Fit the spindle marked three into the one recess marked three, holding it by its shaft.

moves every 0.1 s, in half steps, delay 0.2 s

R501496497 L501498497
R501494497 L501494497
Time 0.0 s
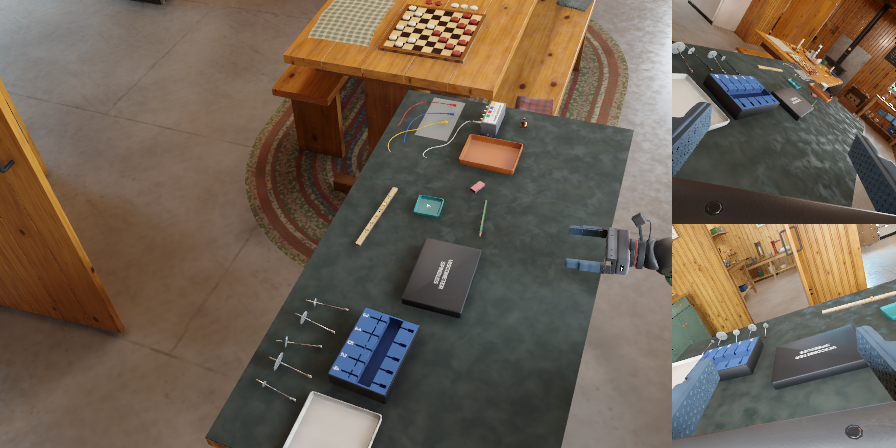C547 R606814519405507529530513594110e741902482 L503812373495507600592461508110e556889237

R503486498e498488504 L502486499e500492504
R503474498e498478501 L503476498e500480504
R502464496e498466501 L502466496e502470503
R501456497e498458504 L502458496e499462503
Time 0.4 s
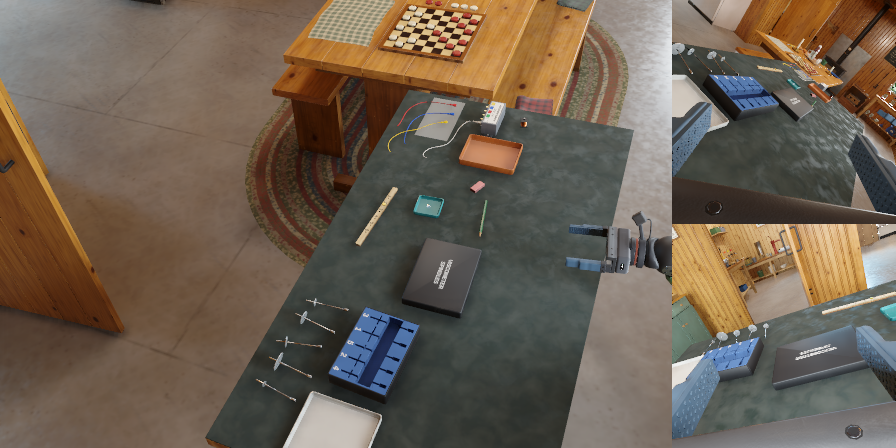C547 R606812519405507529530513594110e741901482 L503810374495507600592461508110e555888237

R501448497e495452508 L501448497e496454505
R502444499e493452511 L502444499e493452504
R503446498e494454509 L501448497e496456505
R502452496e496454505 L501454497e498458504
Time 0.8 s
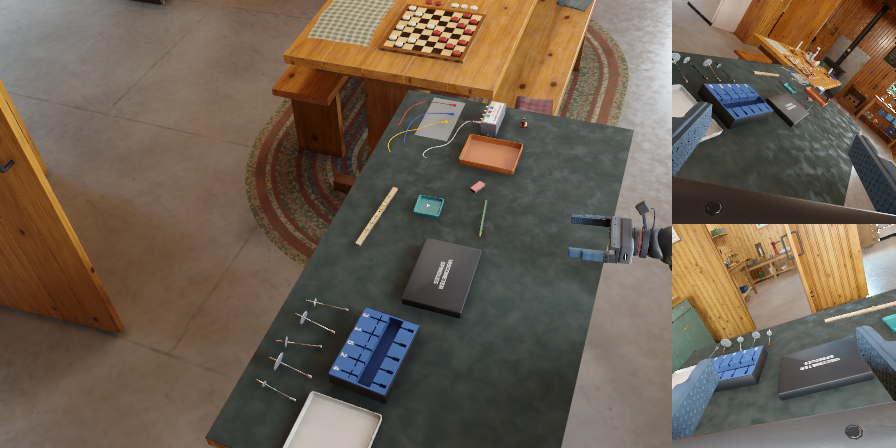C547 R606803519405507529530513594110e740893483 L503801373495507600592461508110e555880237

R502456496e498458504 L501458497e500460504
R501452497e496456505 L502452496e498458504
R502456499e497458502 L503456498e500460504
R501454497e497456502 L502454499e500458504
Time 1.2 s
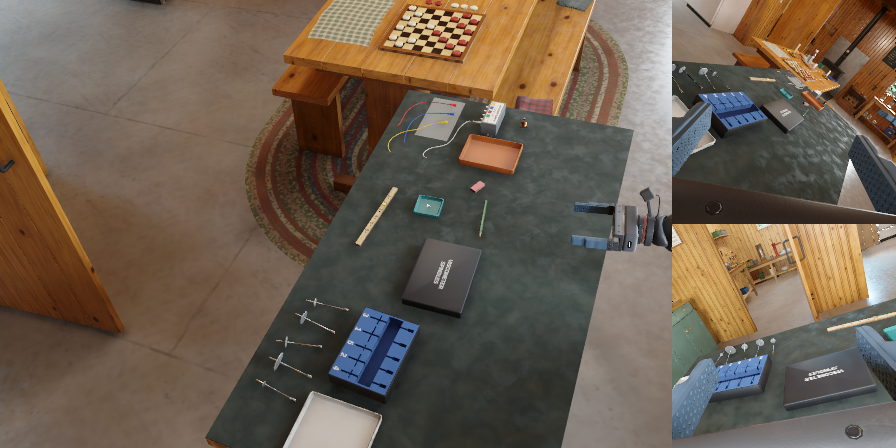C547 R606793519405507529530513594110e740884483 L503791373495507600592461508110e555871237

R502454496e498454504 L501454497e500458504
R502450496e497452507 L502450496e498456504
R503454498e498456504 L502456496e499460503
R502456499e495458503 L501458497e499462506
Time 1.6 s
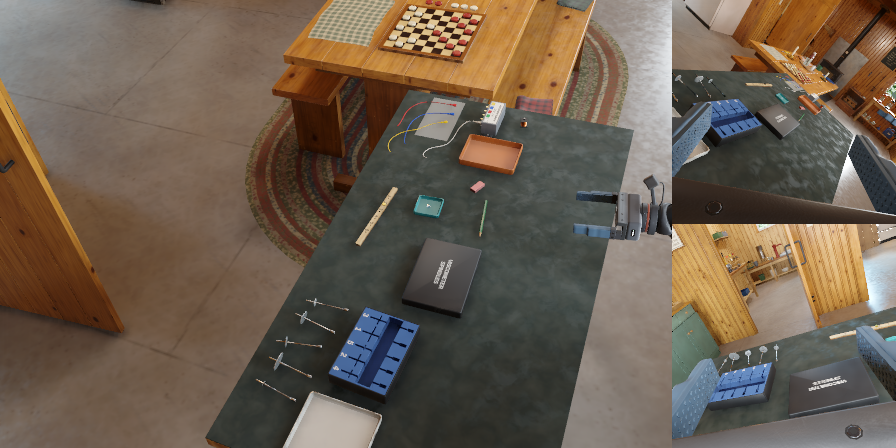C547 R606784519405507529530513594110e740875483 L503782374495507600592461508110e555862237

R501454497e496456505 L501454497e499460506
R501454497e496456505 L503454498e499458506
R502456496e497458502 L503458498e499460503
R502456496e497458502 L501458497e500460504
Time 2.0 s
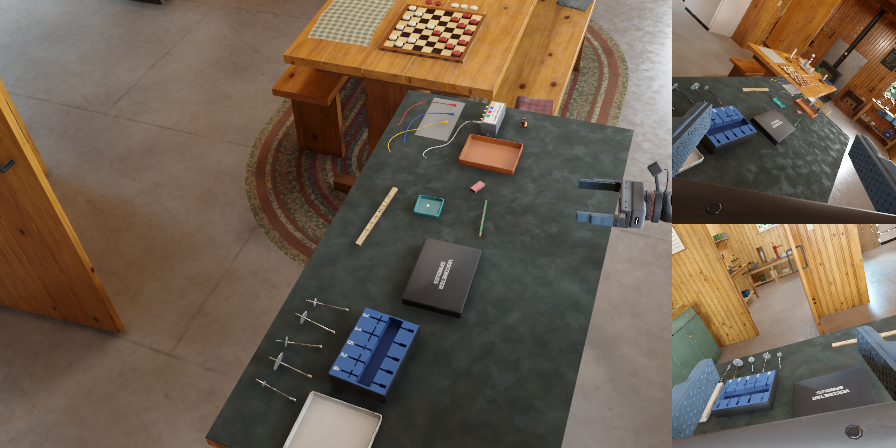C547 R606775519405507529530513594110e740866483 L503773374495507600592461508110e555853237

R502454496e498456504 L501456497e499460506
R502452499e498454504 L502454496e499458506
R502456499e497456502 L502456496e500460504
R502460496e499458498 L502460496e502460503
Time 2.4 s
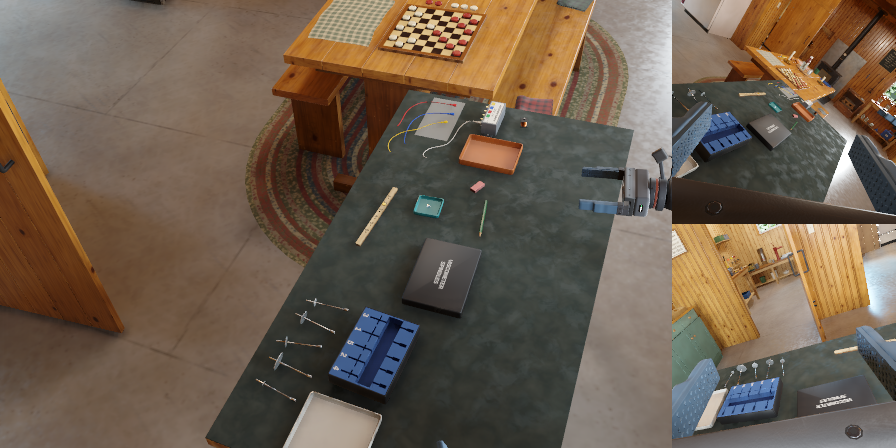C547 R606766519405507529530513594110e740857483 L503764374495507600592461508110e555844237

R502468496e501464494 L501470497e504468502
R502478496e501476497 L501480497e502480503
hold
hold
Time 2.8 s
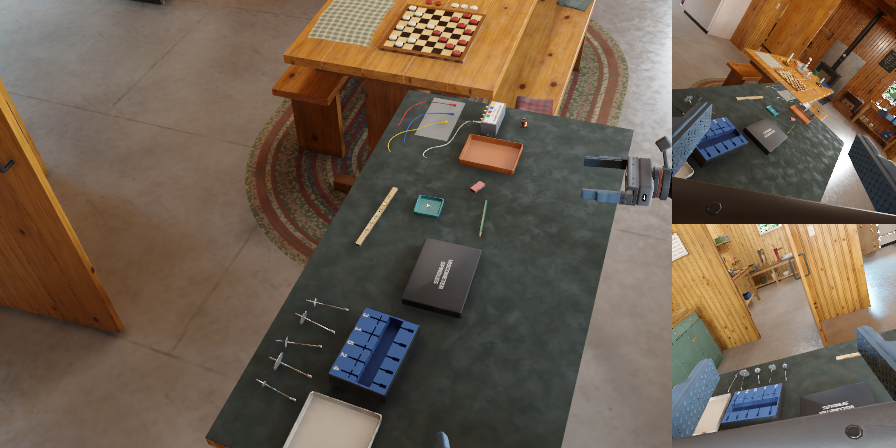C547 R606759519405507529530513594110e741848482 L503757374495507600592461508110e556835237

hold
L502494496
hold
R500496496500500500460
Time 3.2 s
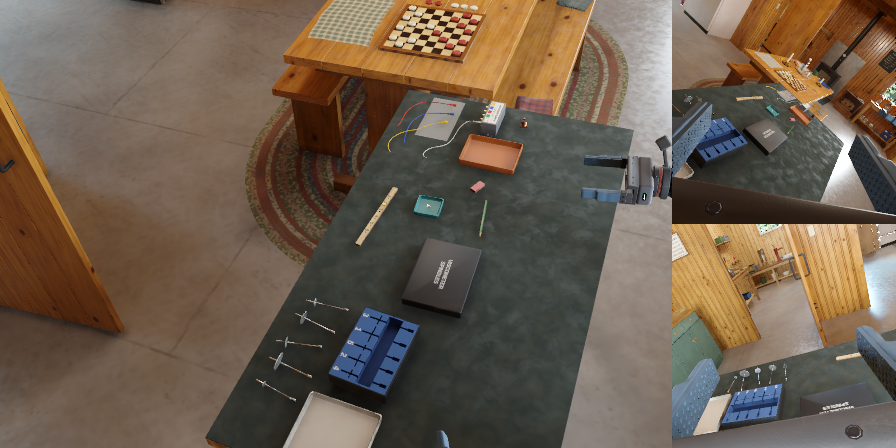C547 R606759519405507529530513594110e741847482 L503757374495507600592461508110e556834237

R487504494501500497460
R470516493500498496460
R443530488500498493500
R423542487501498490476
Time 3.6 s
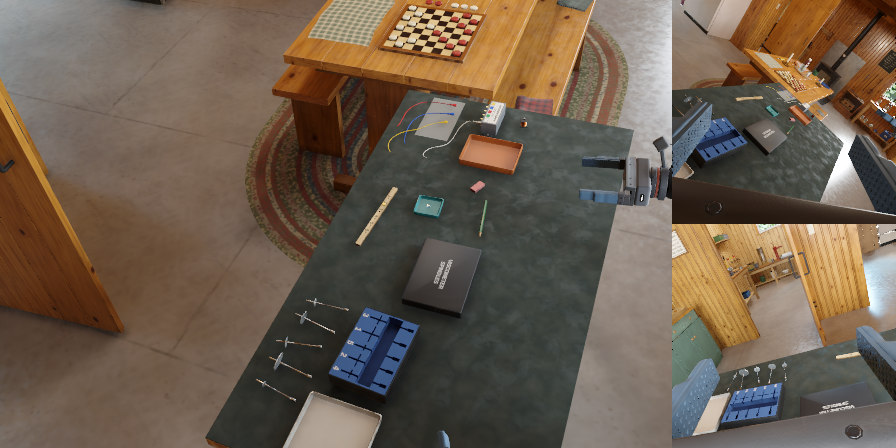C547 R604760519405508529530513594099e740847482 L503757373495507600592461508110e556834237

R409550483500496488500e455482542
R410552481499496487500e455478545
R413550481499498487500e449480543
R411550482500498488500e441482541
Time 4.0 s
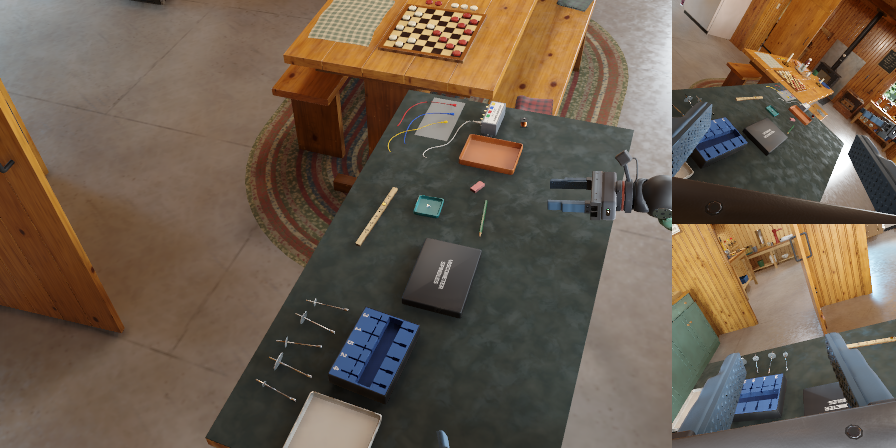C547 R587770517405515527529511595065e734845488 L503757374495507600592461508110e556834237

R408550482500496488500
R408552482499496487500
R409552483499496487500
R409552483499496487500
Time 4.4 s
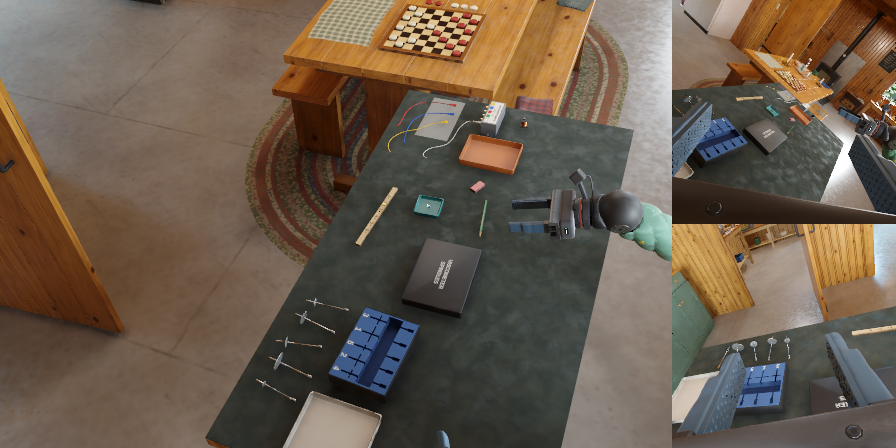C547 R567782514406524525528509596065e723842496 L503757373495507600592461508110e556834237

R411550482499496487500
R410550481499496487500e414492521
R410550481500496488500e414496513
R411550482500496488500
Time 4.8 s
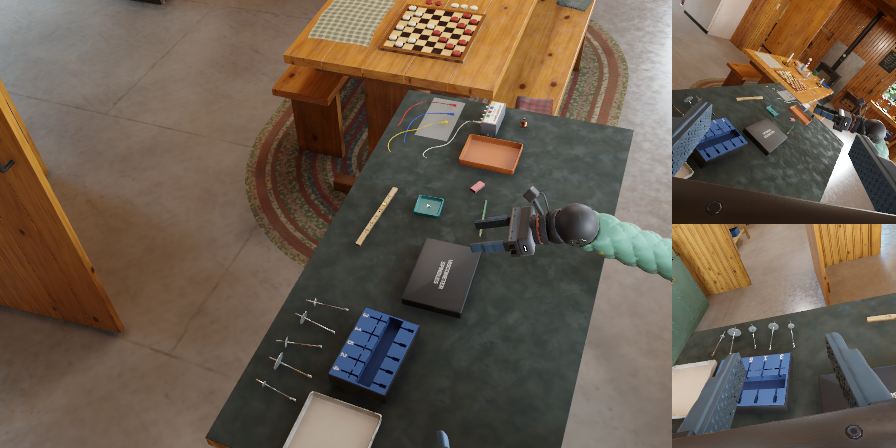C547 R547793511408533522526507596065e707840502 L503757374495507600592461508110e556834237

R411552482499496487500
R411550482499498487500
R411548482500498488500
R410550481500496488500
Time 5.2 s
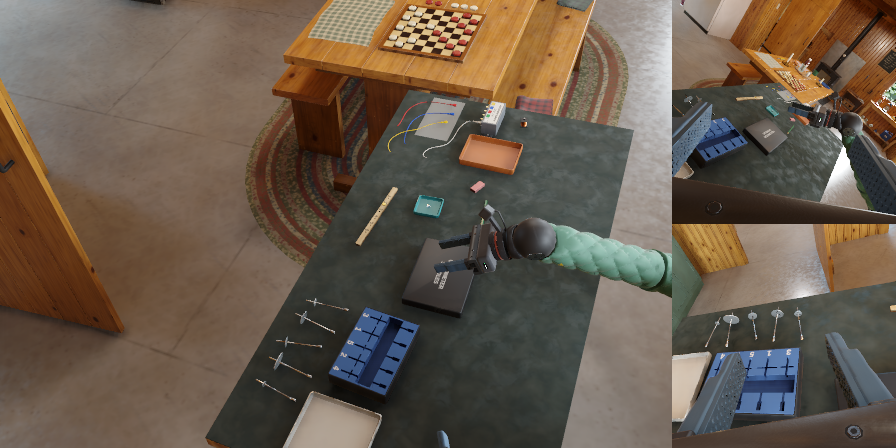C547 R528805508412542520524506597065e690840504 L503757373495507600592461508110e556834237

R409550483500496488500
R409550483499496487500 L503496498
R411550482499496487500
R410550481500496488500
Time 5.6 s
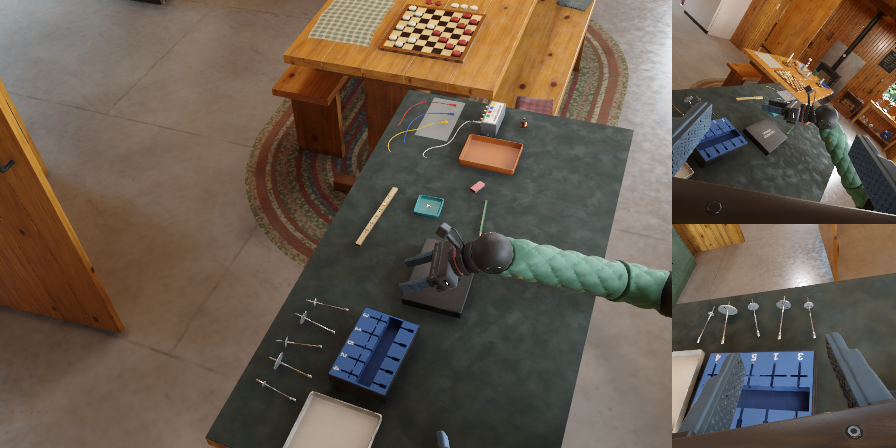C547 R508817505415550518523504597065e672842501 L503757373495507600592461508110e556834237

R411548482500498488500
R411548482500498488500
R408550482499496487500
R409550483499496487500
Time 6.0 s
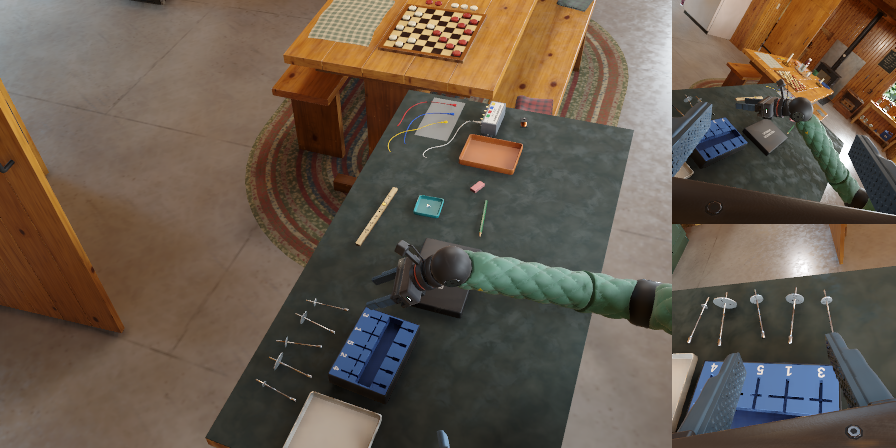C547 R489828502420558516521502598065e653843496 L503757374495507600592461508110e556834237

R411548482500498488500
R411550482500498488500
R414550483500498488500
R419544484500498488500
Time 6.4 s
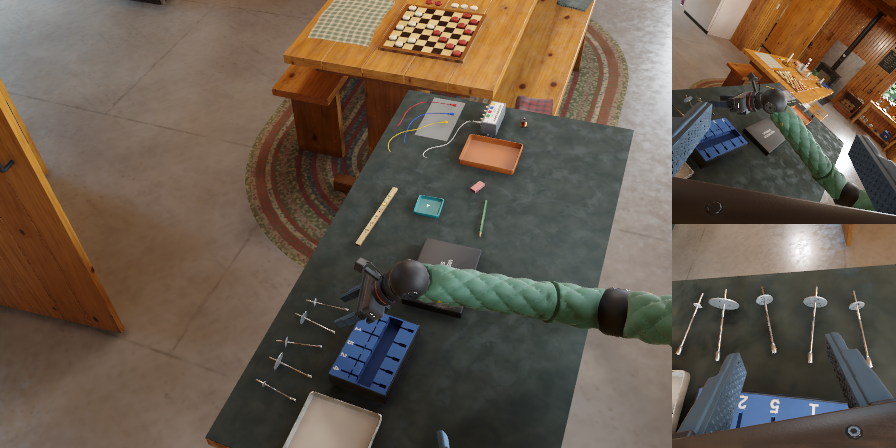C547 R469840499425565513519501598065e634840489 L503757374495507600592461508110e556834237

R432538486499498491500
R446528489500498493500
R465518493500498496500
R481508496
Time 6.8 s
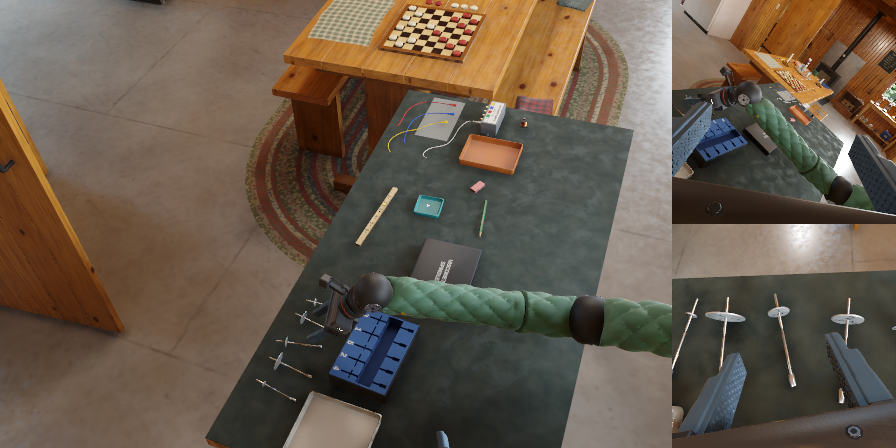C547 R453850497431571512517500599065e617835482 L503757373495507600592461508110e556834236

R494504499499500498500
R499498498
hold
R502496499
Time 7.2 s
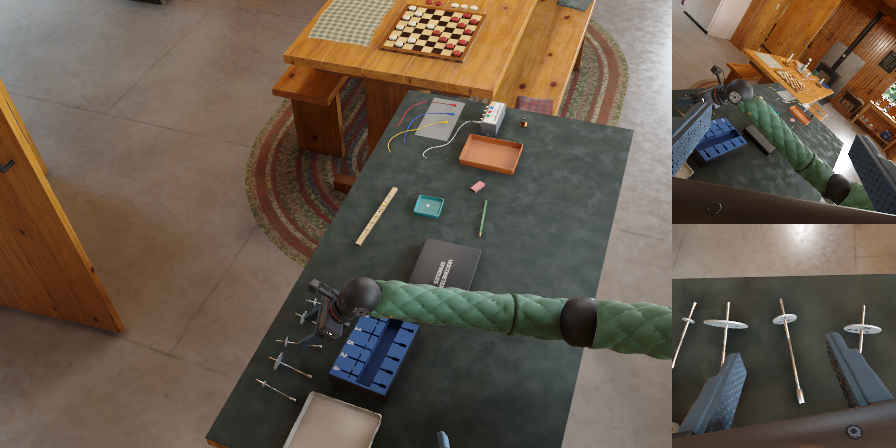C547 R449852496432573511516500599065e611833479 L503757373495507600592461508110e556834236

hold
hold
R503494501
R506492501
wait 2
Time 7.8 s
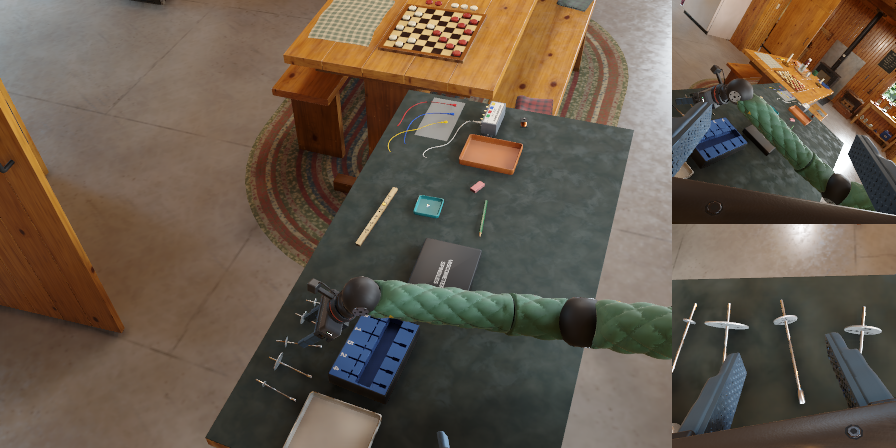C547 R449852496432573511516500599065e611832479 L503757373495507600592461508110e556834236

hold
R496512500501500502460
R487528501
R482542502 L502498499
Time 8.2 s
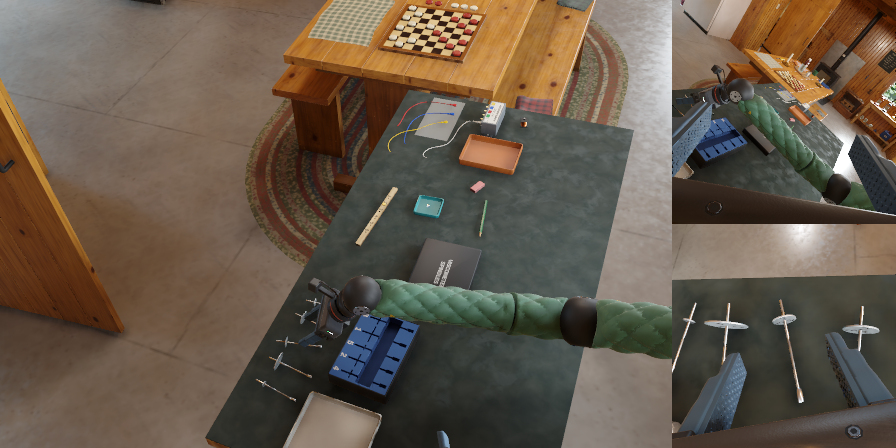C547 R449852496432572511516500599065e611833479 L503757373495507600592461508110e556834236

R482544504500498500500e467498469
R489540505
R494528501
R497520502
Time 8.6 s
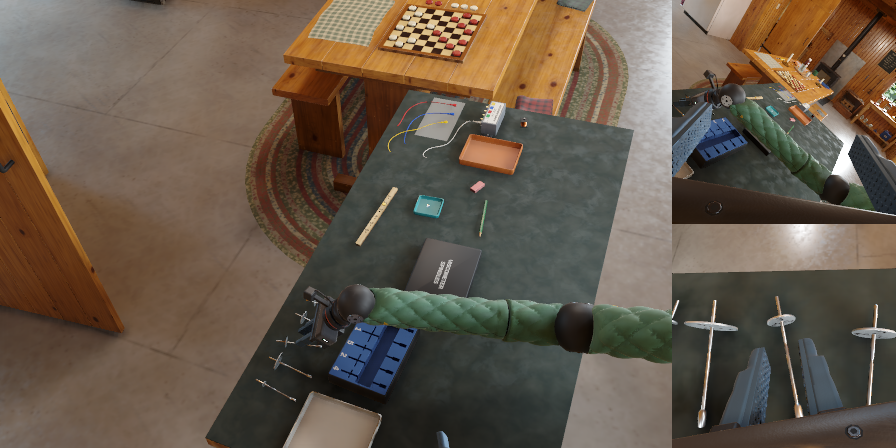C547 R445861497432572511515500599025e608833476 L503757373495507600592461508110e556834236

R498516501
R500508500
hold
hold
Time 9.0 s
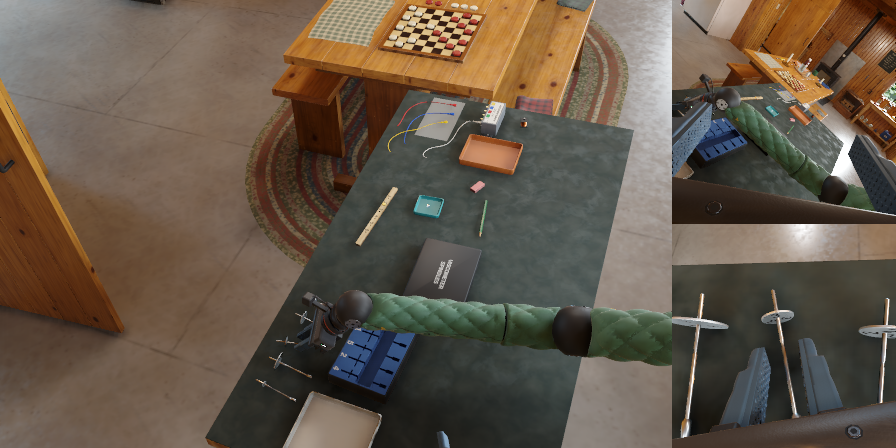C547 R443866497432572511515500599025e607834474 L503757373495507600592461508110e556834236

R502496499500500500475
hold
hold
R503496501
hold
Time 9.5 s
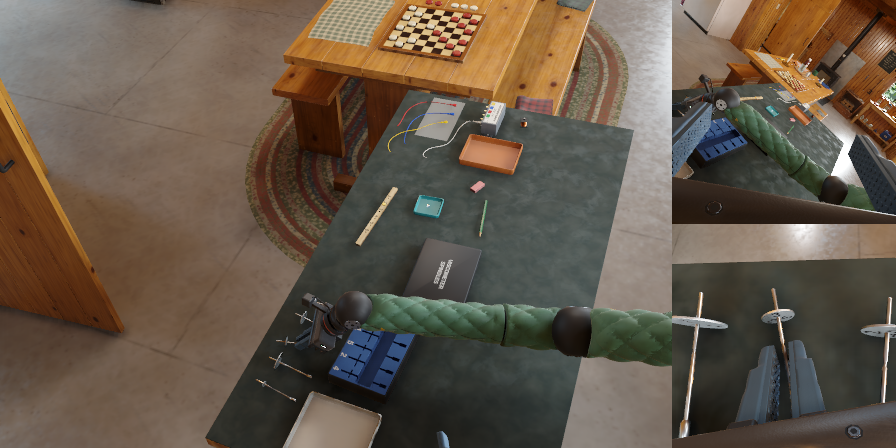C547 R443866497432572511515500599002e607834474 L503757373495507600592461508110e556834236

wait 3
R502486499
R503474501
R504458500
R507450500
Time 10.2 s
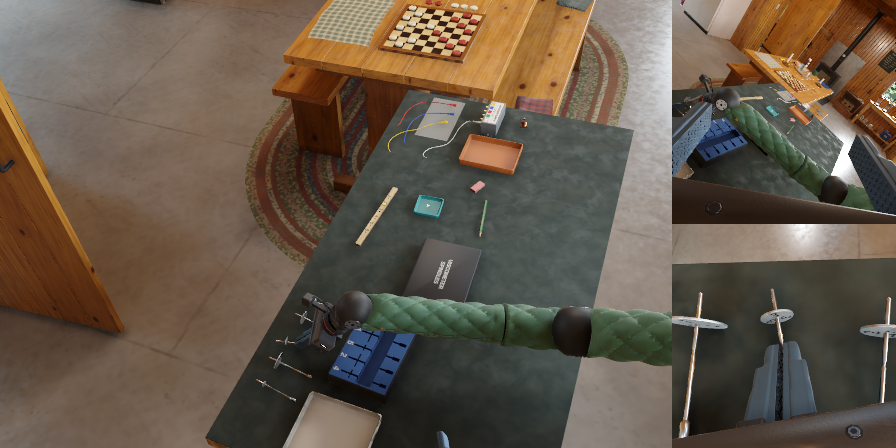C547 R443866497432572511515500599002e607833474 L503757373495507600592461508110e556834236

R510448501
R510456501
R509466499
R507478500
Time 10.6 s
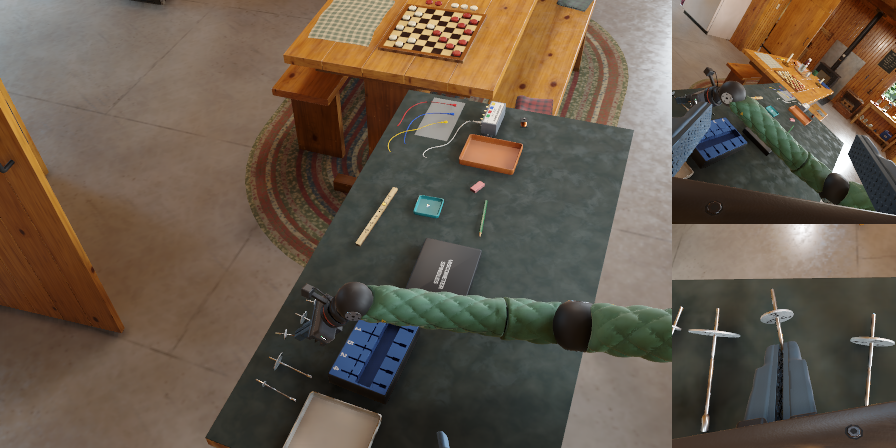C547 R444857498432572511515500599002e608832476 L503757373495507600592461508110e556834236

hold
hold
hold
R517494501500504500500
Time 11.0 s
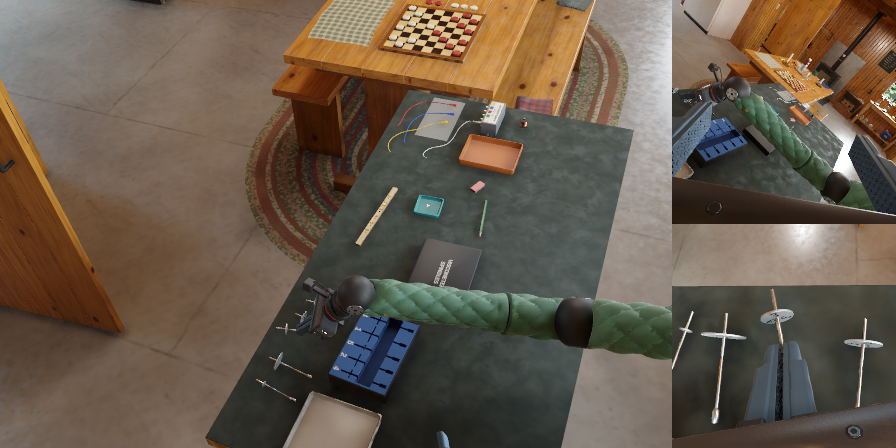C547 R445853497432572511515500599002e608831478 L503757373495507600592461508110e556834236

R537492503499508498500
R566494508498512497500e536524508
R589492510497514495500e553532514
R603492511499518494500
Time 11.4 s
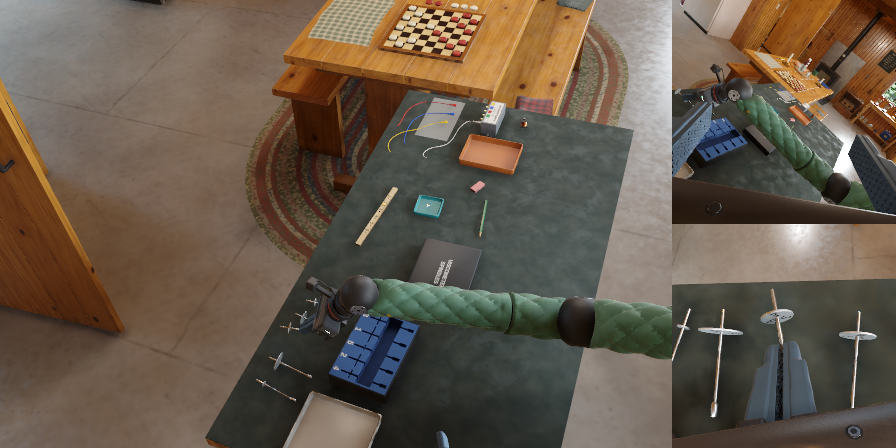C547 R449852498432573512518500598002e611832479 L503757373495507600592461508110e556834236

R609492512499520494500
R608494510497520492500
R608492510497518492500
R597494508499516494500
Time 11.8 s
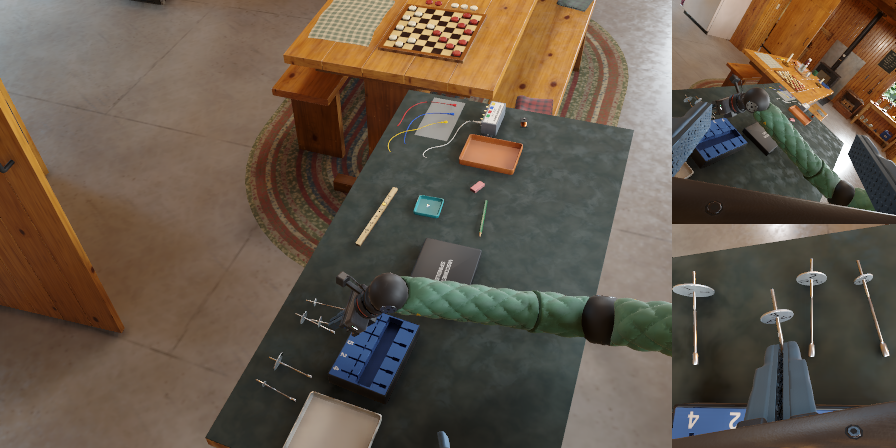C547 R469851500437575520530500595002e627840485 L503757373495507600592461508110e556834236

R588496509499516494500e549518510
R572500507497512495500
R554504504498508497500
R540508503
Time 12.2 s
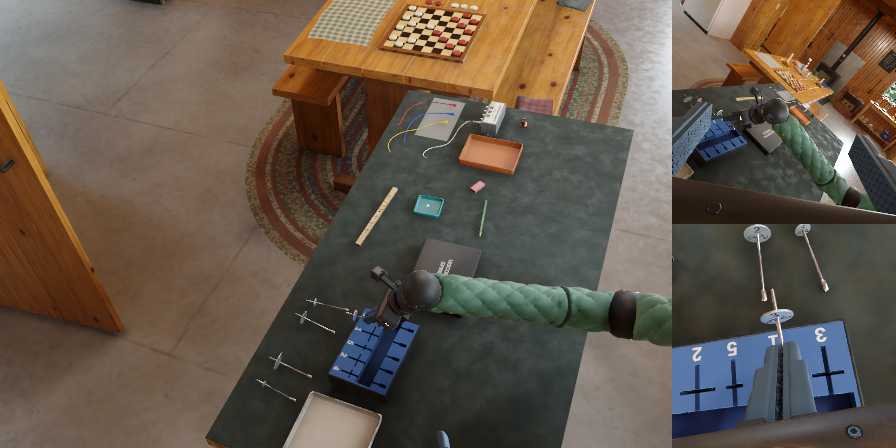C547 R489850502443578526542500591002e642844490 L503757373495507600592461508110e556834236

R534510502501504497500
R526508500
R521508499
hold
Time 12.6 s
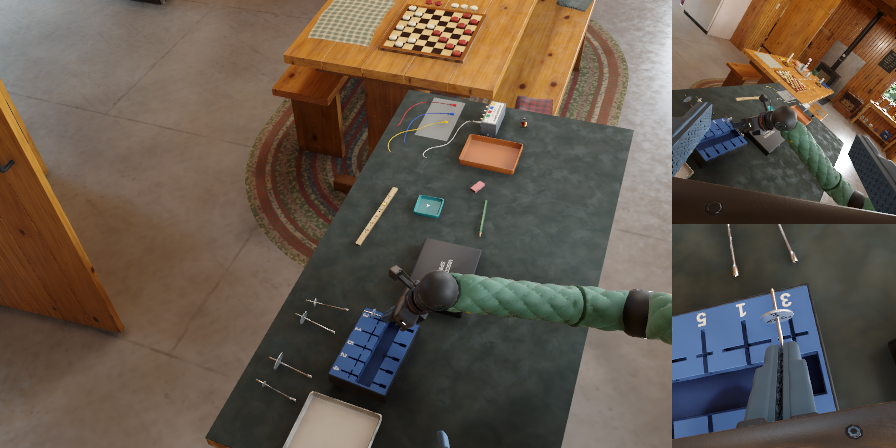C547 R499852503446579528545500589002e650846491 L503757374495507600592461508110e556834237

hold
R502496499
hold
hold
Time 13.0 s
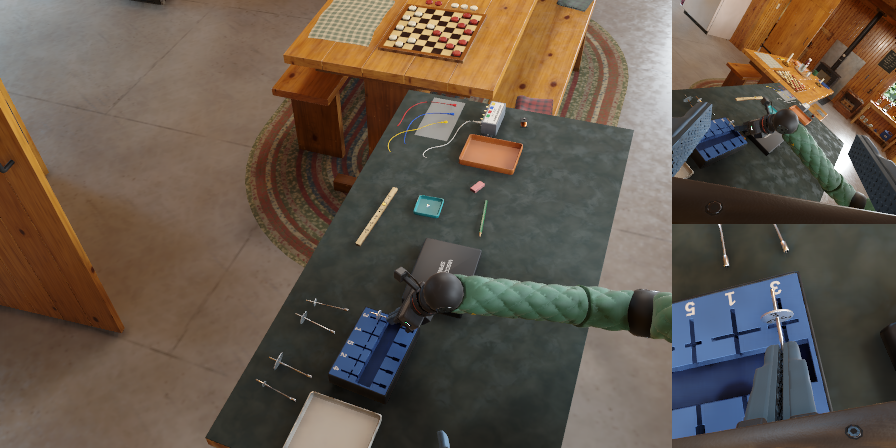C547 R501853503446580528546500589002e652846492 L503757374495507600592461508110e556834237

hold
R501496497
R500496496
hold
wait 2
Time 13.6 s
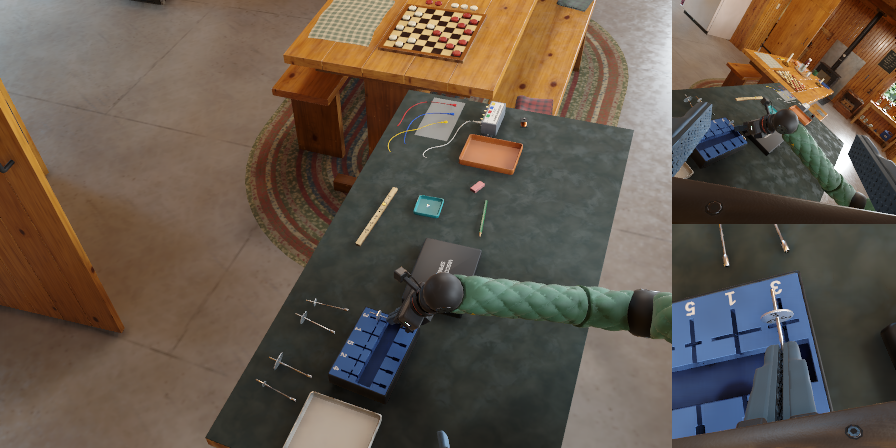C547 R501854503446580528546500589002e652846492 L503757373495507600592461508110e556834237

R503500501501500502500
R505504504
R504504502501498502500
R503502501
R502504499
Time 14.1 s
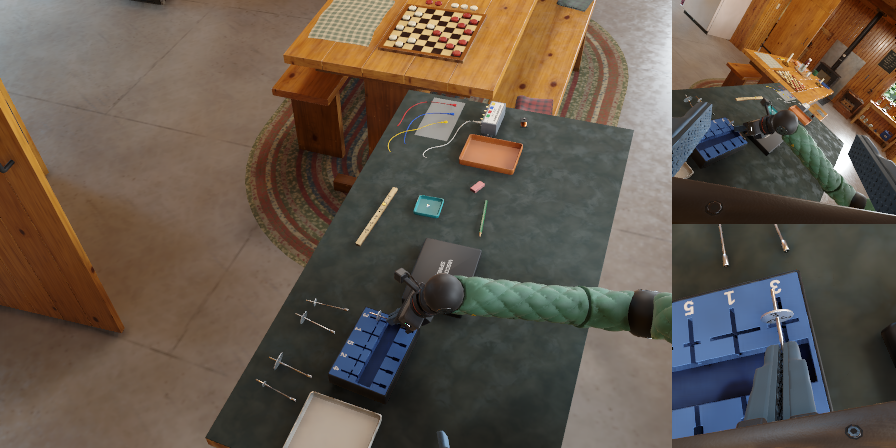C547 R502854503446579528546500589002e653847492 L503757373495507600592461508110e556834237

R502504499
R502502499
R502502499
hold
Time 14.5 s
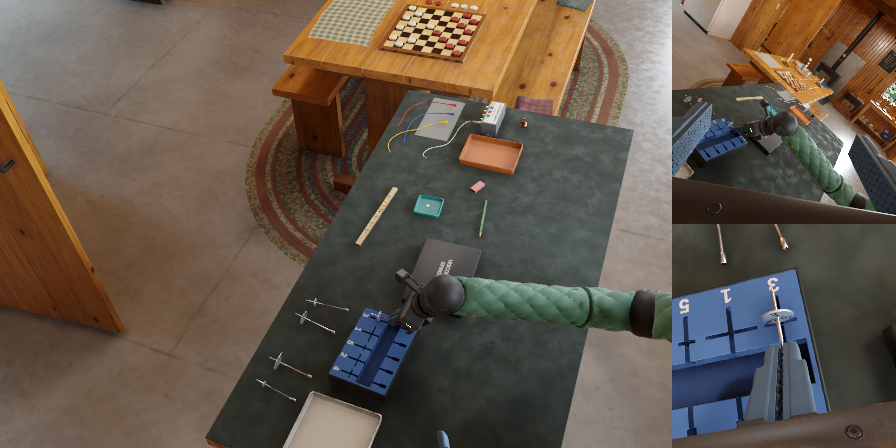C547 R502856503445579528545500589002e654847492 L503757373495507600592461508110e556834237

hold
hold
R503500498
R503506498
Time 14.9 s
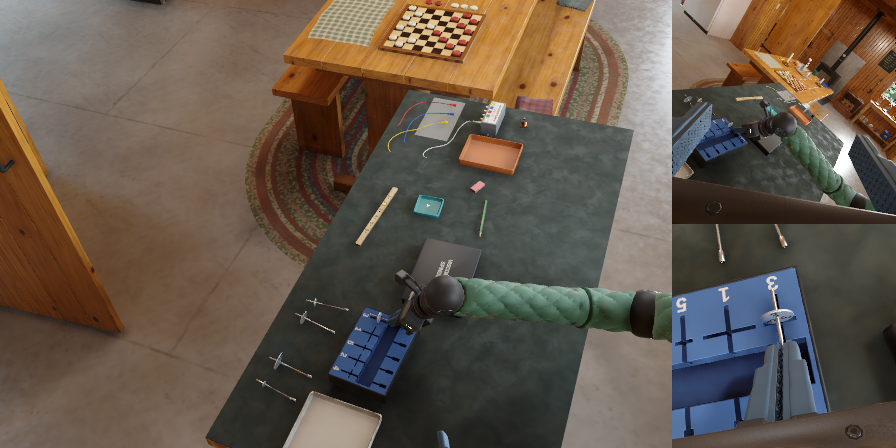C547 R502857503445579528545500589002e654847492 L503757373495507600592461508110e556834237

R502510499
R502510499
R502510499
R502510499
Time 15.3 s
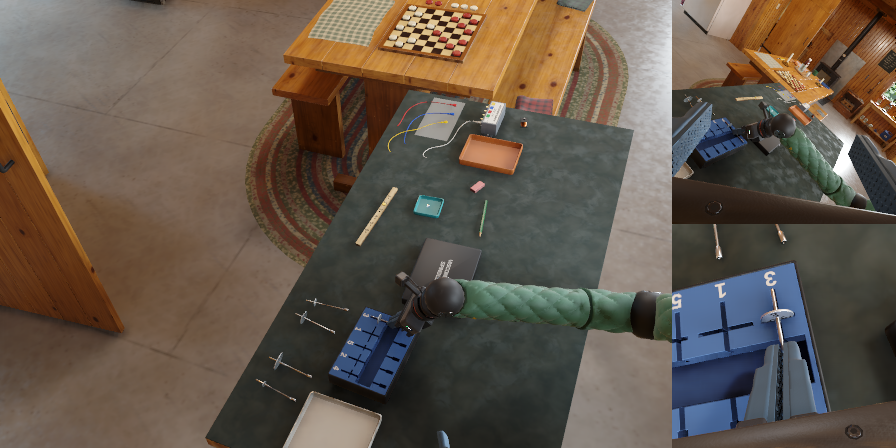C547 R502859503445579528545500589002e654847491 L503757373495507600592461508110e556834237

R501508497
R501506497
R502504499
hold
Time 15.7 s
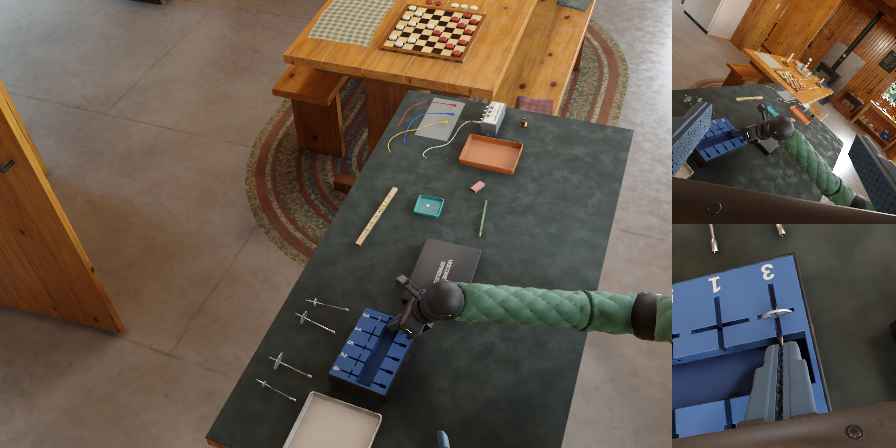C547 R502861503445579528545500589002e655848491 L503757373495507600592461508110e556834237

hold
R502498499500500500510
hold
hold
hold
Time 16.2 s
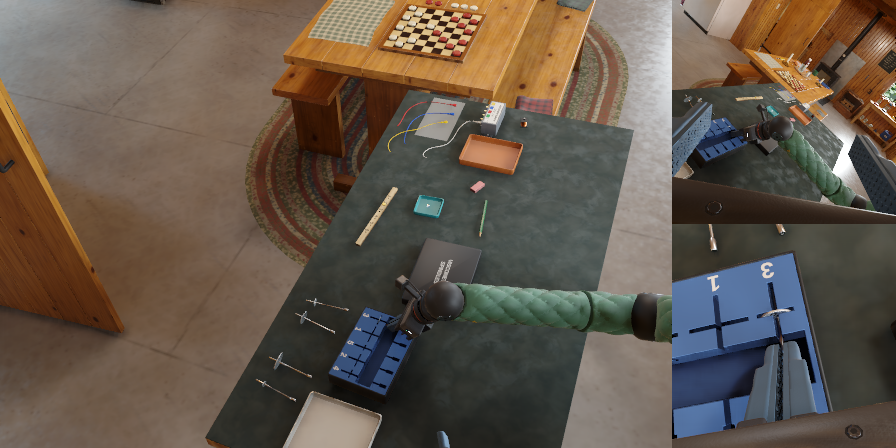C547 R502862503445579528545500589003e655848491 L503757373495507600592461508110e556834237

R503488498
R505474497
R507460496
R508448495
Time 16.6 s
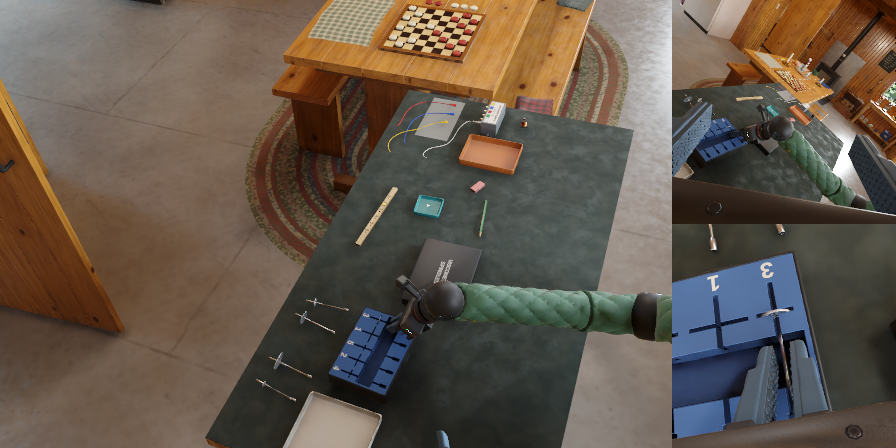C547 R502861503445579528545500589012e655848491 L503757374495507600592461508110e556834237

R516438492500500500540e489492505
R528428488500500500540
R533428482500500500540
R532436483500500500540
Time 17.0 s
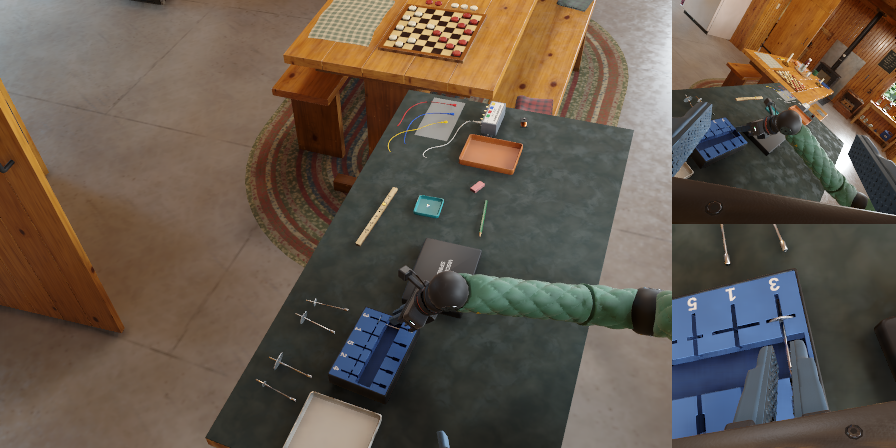C547 R504850502445579528545500589012e654846493 L503757373495507600592461508110e556834237

R525452487500500500520
R516466492
R508482495
R503490498
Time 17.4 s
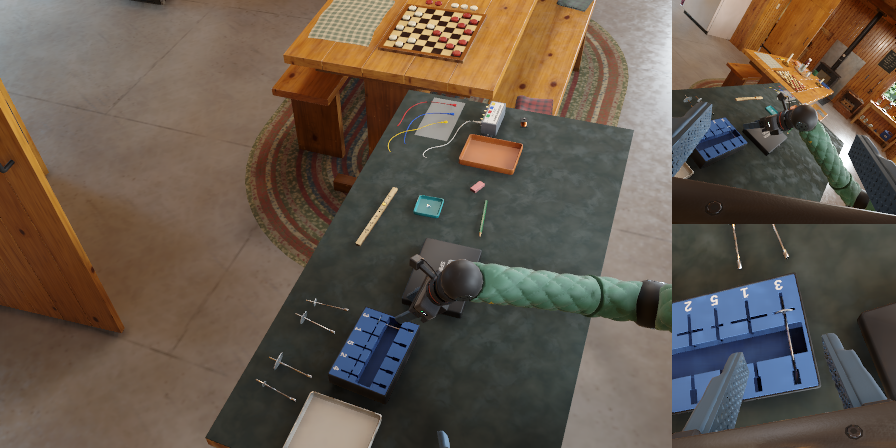C547 R510838499445579528545500589060e656844496 L503757373495507600592461508110e556834237

hold
hold
hold
hold
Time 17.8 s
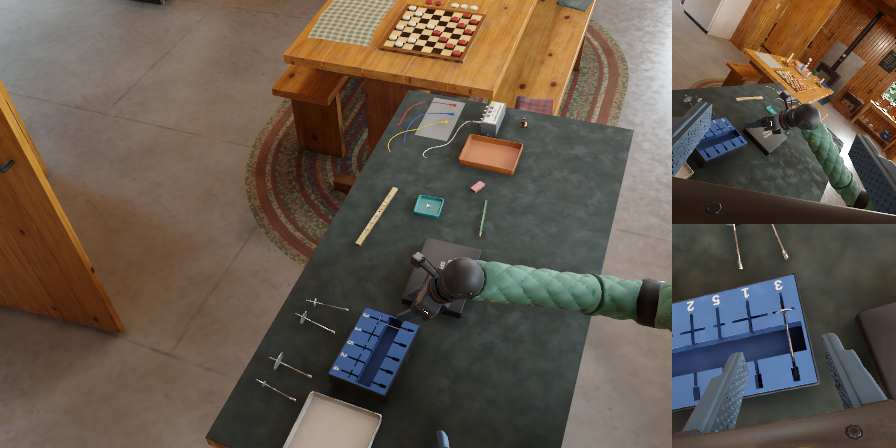C547 R511837499445579528545500589060e656843497 L503757374495507600592461508110e556834237

hold
hold
hold
hold
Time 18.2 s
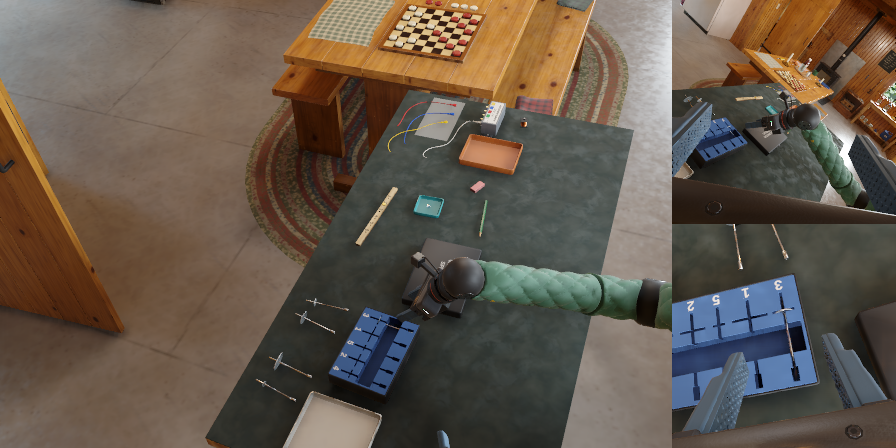C547 R511837499445579528545500589060e656843497 L503757374495507600592461508110e556834237

hold
hold
hold
hold
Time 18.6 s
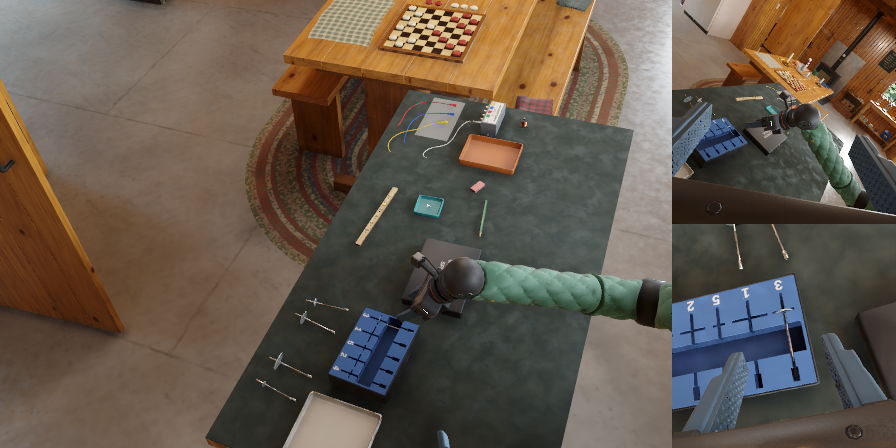C547 R511837499445579528545500589060e656843497 L503757374495507600592461508110e556834237

done
